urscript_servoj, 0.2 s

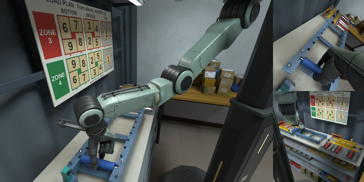R joints -97 48 42 -12 -103 134, 44 655 918, -27 21 -94, 73 -59 -34, 12, tips 20 34 149, 21 78 150, 8 54 76, -14 52 68. Torso joints 741. Base. Camera -343 676 1385, 83 -38 -41, -41 -91 2
servoj([-1.6867, 0.8366, 0.7404, -0.2092, -1.7906, 2.3440])
rq_move(228)
set_thumb([0.020, 0.034, 0.149])
set_index([0.021, 0.078, 0.150])
set_middle([0.008, 0.054, 0.076])
set_ring([-0.014, 0.052, 0.068])
set_torso([0.741])
set_base([0.000, 0.000, 0.0000])

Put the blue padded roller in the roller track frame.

servoj([-1.6863, 0.8408, 0.7253, -0.2092, -1.7790, 2.3468])
rq_move(255)
set_thumb([0.022, 0.051, 0.145])
set_index([0.023, 0.062, 0.145])
set_middle([0.008, 0.053, 0.077])
set_base([0.000, 0.000, -0.0001])
